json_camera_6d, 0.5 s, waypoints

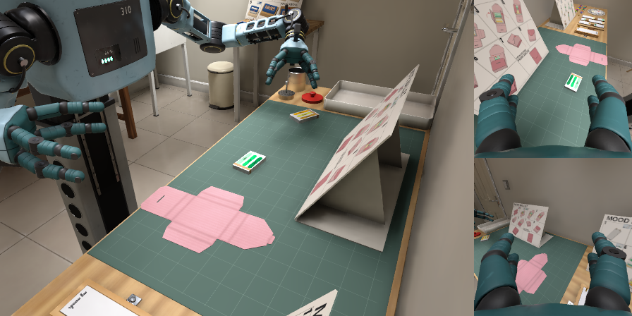R -219 -28 498, 99 6 15, 9 56 -82, 112, tips 19 -66 131, 19 66 131, -19 66 131, -19 -66 131. L 157 -226 984, -12 89 -44, -99 -10 9, 112, tips 19 66 131, 19 -66 131, -19 -66 131, -19 66 131. Base. Camera 552, -1 -84 -55
{"right": {"position": [-0.219, -0.028, 0.498], "rotation": [0.130, -0.823, -0.552, 0.093, 0.565, -0.820], "gripper": 0.112, "thumb": [0.019, -0.066, 0.131], "index": [0.019, 0.066, 0.131], "middle": [-0.019, 0.066, 0.131], "ring": [-0.019, -0.066, 0.131]}, "left": {"position": [0.157, -0.226, 0.984], "rotation": [-0.034, -0.450, -0.892, -0.992, -0.096, 0.086], "gripper": 0.112, "thumb": [0.019, 0.066, 0.131], "index": [0.019, -0.066, 0.131], "middle": [-0.019, -0.066, 0.131], "ring": [-0.019, 0.066, 0.131]}, "base": [0.000, 0.000, 0.000]}

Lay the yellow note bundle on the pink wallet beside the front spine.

{"right": {"position": [-0.219, -0.028, 0.498], "rotation": [0.129, -0.824, -0.552, 0.092, 0.565, -0.820], "gripper": 0.112, "thumb": [0.019, -0.066, 0.131], "index": [0.019, 0.066, 0.131], "middle": [-0.019, 0.066, 0.131], "ring": [-0.019, -0.066, 0.131]}, "left": {"position": [0.219, -0.231, 1.151], "rotation": [0.322, -0.053, -0.945, -0.922, 0.208, -0.326], "gripper": 0.112, "thumb": [0.019, 0.066, 0.131], "index": [0.019, -0.066, 0.131], "middle": [-0.019, -0.066, 0.131], "ring": [-0.019, 0.066, 0.131]}, "base": [0.000, 0.000, 0.000]}
